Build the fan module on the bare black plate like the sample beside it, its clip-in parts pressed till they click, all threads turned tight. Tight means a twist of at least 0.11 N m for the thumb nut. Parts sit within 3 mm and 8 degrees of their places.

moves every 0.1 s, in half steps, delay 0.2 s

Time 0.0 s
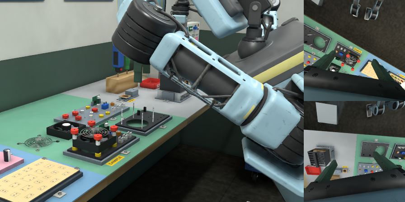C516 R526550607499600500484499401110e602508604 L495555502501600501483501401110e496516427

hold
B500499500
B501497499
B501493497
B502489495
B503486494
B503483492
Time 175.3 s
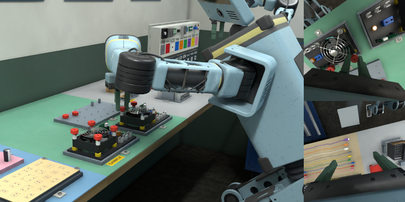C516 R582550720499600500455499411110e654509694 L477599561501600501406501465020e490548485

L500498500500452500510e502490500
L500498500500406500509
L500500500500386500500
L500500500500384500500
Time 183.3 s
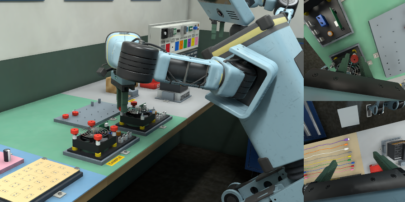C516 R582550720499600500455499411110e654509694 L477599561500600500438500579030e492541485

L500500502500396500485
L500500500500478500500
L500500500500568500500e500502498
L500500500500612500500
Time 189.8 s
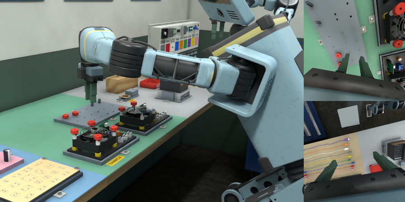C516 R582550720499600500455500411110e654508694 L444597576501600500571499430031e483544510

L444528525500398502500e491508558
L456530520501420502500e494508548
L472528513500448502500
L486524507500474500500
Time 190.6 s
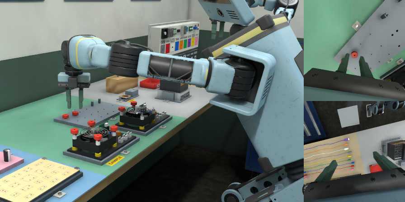C516 R582550720499600500455499411110e654508694 L431606582501600500600499504031e481548524

hold
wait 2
L500508500500512500500
L500516498500522500500
L500524498500516500500
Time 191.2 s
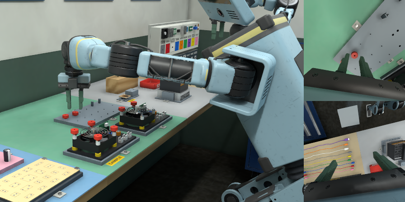C516 R582550720499600500455499411110e654508694 L431607582501600500600499501031e481548524

L500522500
L500516500
L500506500500500500469
L500502500
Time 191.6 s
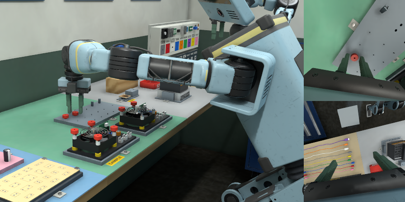C516 R582550720499600500455499411110e654508694 L431611581501600500600499494031e481550524

hold
hold
L500498500
L502486499
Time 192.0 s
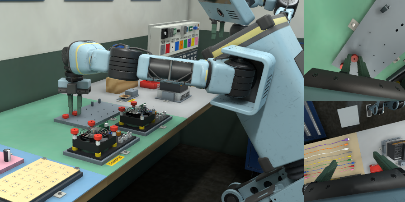C516 R582550720499600500455499411110e654508694 L431611581501600500600499494019e481550524

L507470498500492500500
L526456486500466500500
L550450475500440500500
L566454467502422500500
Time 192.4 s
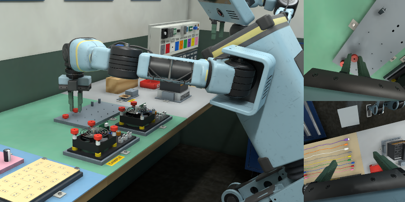C516 R582550720499600500455499411110e654508694 L434606580501600500600499504019e481548521

L573462465500412500500e516466428
L575470465500406498500
L574474467500404498500
L573478465500404498500
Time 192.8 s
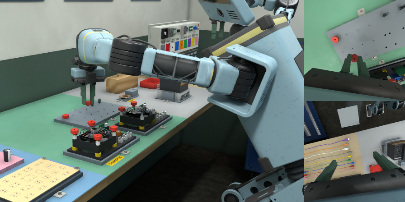C516 R582550720499600500455499411110e654508694 L448597573500600501579499562019e484541505

L573480465500404498500e522482446
L573484465500404498500e523482450
L572486467499404498500e522488454
L573486465499404498500e524490455
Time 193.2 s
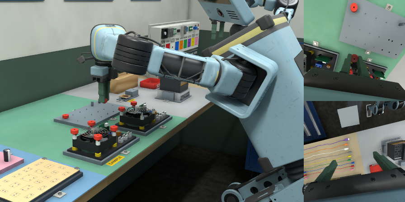C516 R582550720499600500455499411110e654508694 L464593566500600502520499598019e489537493

L577488464500402498500e526492453
L580490463500402498500
L584496462499406498500e522518454
L584502462499412498500e517536457
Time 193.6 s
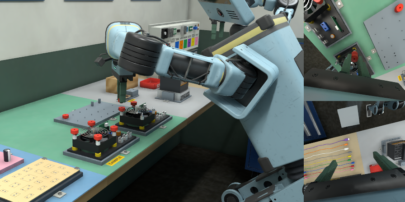C516 R582550720499600500455499411110e654508694 L481590558500600501450499587019e495536482

L564510469499434498500
L538516481500460498500
L518518492500482498500
L507516498
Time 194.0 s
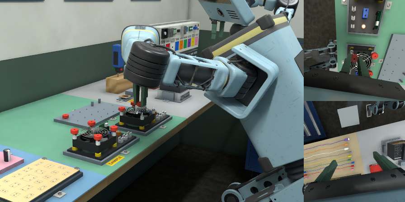C516 R582550720499600500455499411110e654508694 L494592552501600501415500553019e498541475

L502512499
L500506500
hold
hold
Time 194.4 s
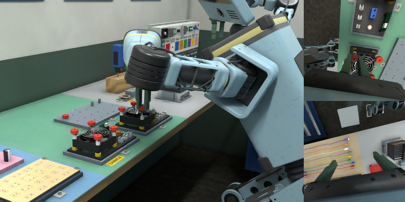C516 R582550720499600500455499411110e654508694 L495594551501600501414500551019e498543474

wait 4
L500502500
hold
hold
hold
L500502500
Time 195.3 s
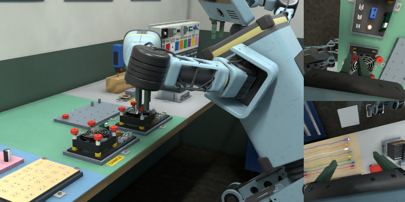C516 R582550720499600500455499411110e654508694 L495594551501600501414500551019e498543474

L500506500
L500510500
L500512500500494502500
L500516500500470502500
L502516500500448500500
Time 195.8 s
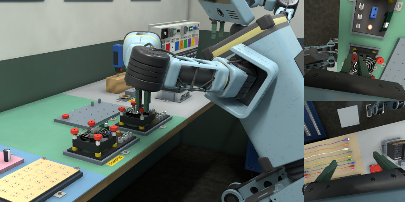C516 R582550720499600500455499411110e654508694 L495596551500600501413500550019e498543474

L500510500500460498500
hold
L500506500500494500500
hold
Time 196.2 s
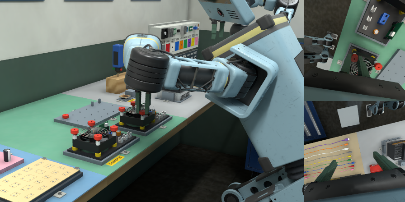C516 R583550720499600500455499411110e654508694 L495598551501600501404500529020e498544474

hold
L500504500498544500506e499496504
L500506500498592500500
L500504500498616500500
L500504500500620498500e499506498
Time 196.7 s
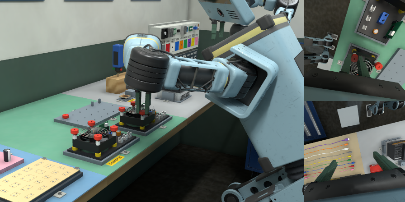C516 R582550720499600500455499411110e654509694 L495598551501600500412500548020e497544475

L500504500500622498500
L498504500500624500500e500502502
L498504500498624500500
L500504502498624500500
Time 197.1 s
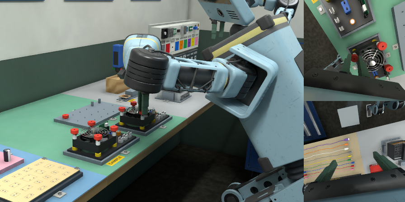C516 R582550720499600500455499411110e654508694 L495598551501600500480500598020e497545475

L500504502498624500500e497502505
L500504502500624500500
L500504502500624498500
L500504502500624498500e500502500
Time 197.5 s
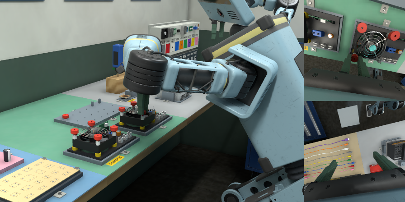C516 R582550719499600500455499411110e654509694 L495598551500600499564501576020e497546475

L500504502500620500500
L500504502500620500500
L501504502500618500500
L501504502498618500500e499504498
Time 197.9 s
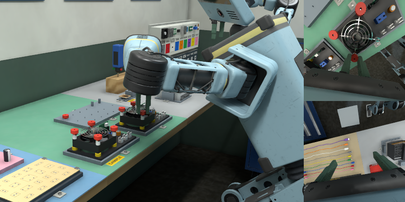C516 R582550720499600500455500411110e654508694 L495598551499600499600501499020e497547475

L501504502498618500500
L501504502499618498500
L501504502500618498500e501506496
L501504502500618498500
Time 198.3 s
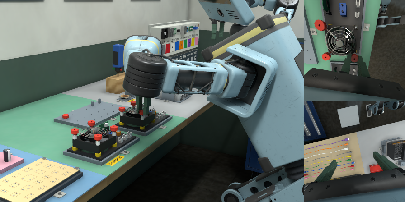C516 R582550720499600500455499411110e654508694 L495598551498600500565501424020e497548475

L502504500500618498500
L502504500499618498500e500504498
L502504500499618498500
L502504500499618498500
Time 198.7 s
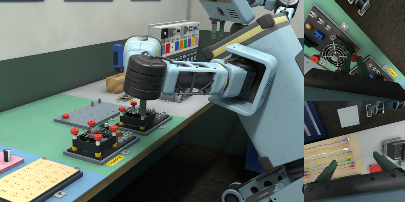C516 R582550720499600500455499411110e654508694 L495598551499600501485501401020e497549474

Re500500498 L502504500498618500500e500502500
L502504500498618500500
L502504500498604500500
L502504500498560500500
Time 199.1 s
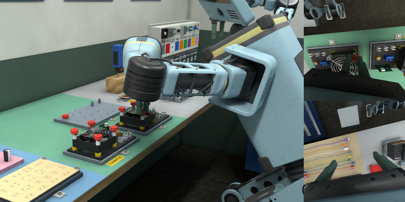C516 R582550720499600500455499411110e654508694 L495598551500600501416500447020e497549475

L500504500500522500500
hold
hold
L500504500500454498510e502494499
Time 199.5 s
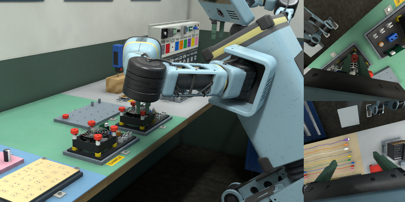C516 R582550720499600500455499411110e654508694 L495598551500600501402500481020e497550475

L500504500500406498500
L500504500500386498500
L500502500500384500500e500498500
L500500500500384500500
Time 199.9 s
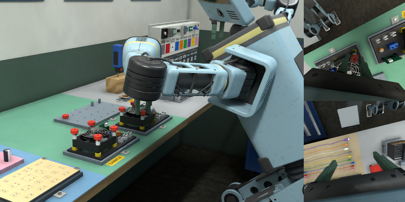C516 R582550720499600500455499411110e654508694 L495599551501600501419501441030e497550475

L500500500500384500500e502490499
L500500500500384500500
L500500500500384500500
L500500500500386498500
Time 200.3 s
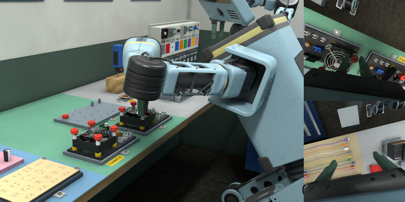C516 R582550720499600500455499411110e654508694 L495599551500600501492501400030e497548475

L500500500500386500500e500496498
L500500500500384500500
L500500500500384500500e503490497
L500502500500384500500
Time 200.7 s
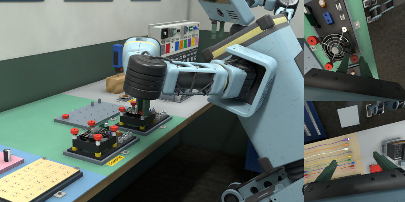C516 R582550720499600500455500411110e654508694 L495599551500600500569500428030e497548475

L500500500500384500500
L500500500500386500500
L498500500500386500500e502492500
L500500500500384500500
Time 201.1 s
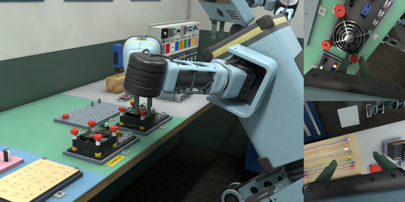C516 R582550720499600500455499411110e654508694 L495599551501600501600499505030e497547474

L500498500500384500500
L500500500500384500500
L500500500500384500500e502490500
L500500500500386500500
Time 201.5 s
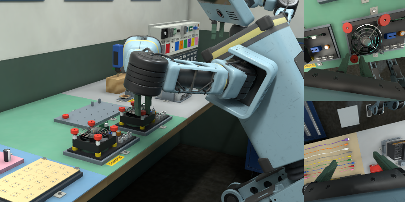C516 R582550720499600500455499411110e654509694 L495599551501600501562499579030e497546474

L500500500500386502500
L500500500500384500500
L500500500500384500500e500494500
L500500500500390500486
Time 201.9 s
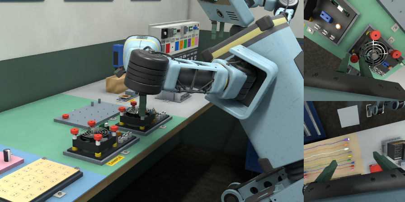C516 R582550720499600500455499411110e654509694 L495599551500600500482500598030e497545475

L500500500500462500500
L500502500500552500500
L500500500500602500500e500502498
L500500500500614500500
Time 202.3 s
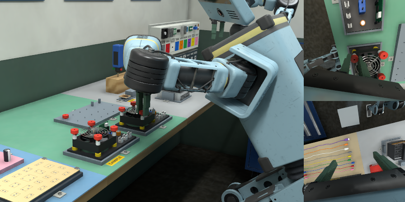C516 R582550720499600500455499411110e654508694 L495599551500600500440500580021e497545474

L500500500500616500500
L500500500500616500500e500502498
L500500500500616500500
L500500500500616500500
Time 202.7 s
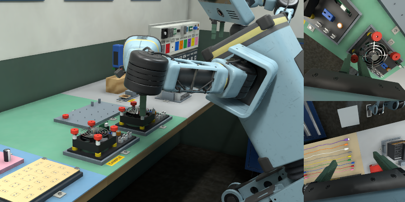C516 R582550720499600500455499411110e654508694 L495599551500600501519499598021e497546474

L500500500500616500500e500502502
L500500500500614500500
L500500500500614500500
L500500500500616502500e500500502
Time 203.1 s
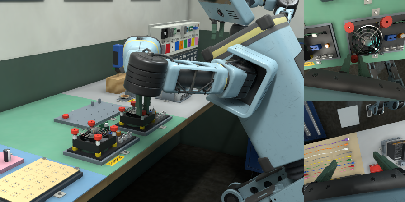C516 R582550720499600500455499411110e654508694 L495599551501600501586499550021e497547474

L500500500500616502500
L500500500500616500500
L500500500500616500500
L500500500500616500500e500500498
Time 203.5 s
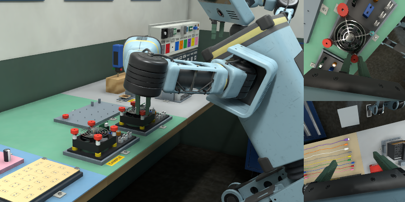C516 R582550720499600500455499411110e654508694 L495599551500600501595500468021e497548474

L500500500500614500500
L500500500500614500500
L500500500500616500500
L500500500500616500500e500500500
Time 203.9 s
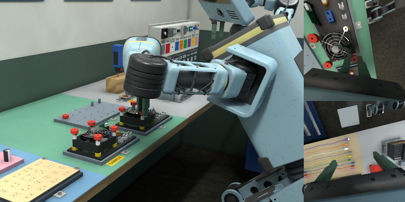C516 R582550720499600500455499411110e654508694 L495599551501600501539500408021e497548474

L500500500500616500500
L500500500500616500500
L500500500500616500500e500500502
L500500500500614500500
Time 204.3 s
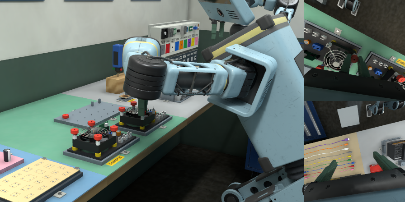C516 R582550720499600500455499411110e654508694 L495599551501600501455501411021e497549475

L500500500500614500500
L500500500500586500500
L500500500500540500500
L500500500500510500500
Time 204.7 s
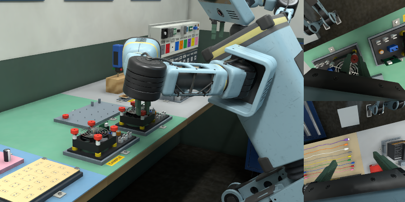C516 R582550720499600500455499411110e654508694 L495599551501600500404501472021e496550475

hold
L500500500500500500510
L500500500500470500509
L500500500500424500500e502492499
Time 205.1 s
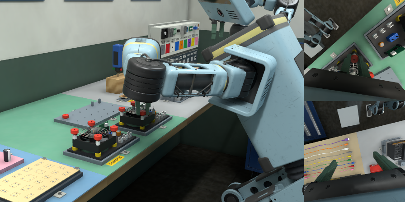C516 R582550720499600500455499411110e654508694 L495599551501600500402501481021e496550475

L500500500500394500500
L500500500500386500500
L500500500500386500500
L500500500500386500500e502492500
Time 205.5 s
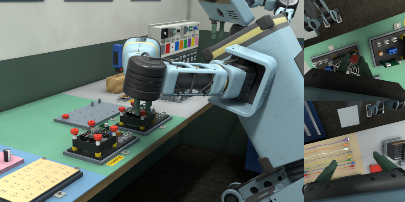C516 R582550720499600500455499411110e654508694 L495599551501600500428501431030e497549475

L500500500500384500500
L500498500500384500500
L500500500500384500500e500498498
L500500500500384500500
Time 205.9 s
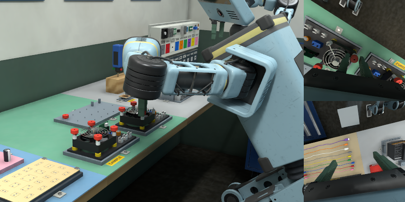C516 R582550720499600500455499411110e654508694 L495599551501600500504500400030e497549475

L500500500500384500500e503490497
L500500500500386500500
L500500500500386500500
L500500500500384500500
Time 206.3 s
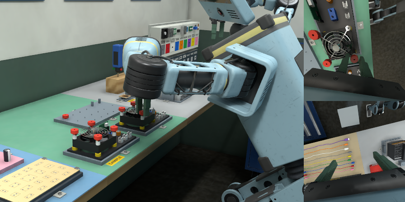C516 R582550720499600500455499411110e654508694 L495599551501600501578500438030e497547474

L500500500500384500500e502492500
L500500500500384500500
L500500500500384500500
L500500500500386500500
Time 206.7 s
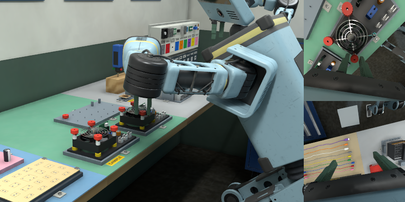C516 R582550720499600500455499411110e654509694 L495599551501600501598499518030e497546474

L500500500500386502500e500492500
L500500500500384502500
L500500500500384500500
L500502500500384498500e501494502
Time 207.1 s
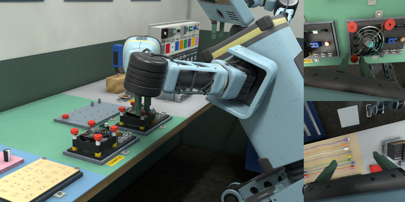C516 R582549720499600500455500411110e654508694 L495599551500600500552500586030e497546475

L500500500500384500500
L500498500500386500500
L500498500500386500500
L500500500500428500486
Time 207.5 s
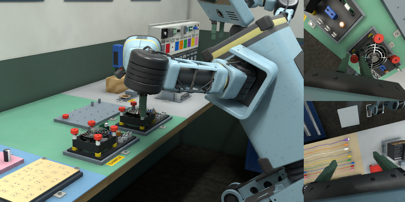C516 R582550720499600500455499411110e654509694 L495599551500600500469500595030e497545475

L500500500500516500500e500496500
L500500500500586500500
L500500500500612500500
L500500500500616500500e500502500
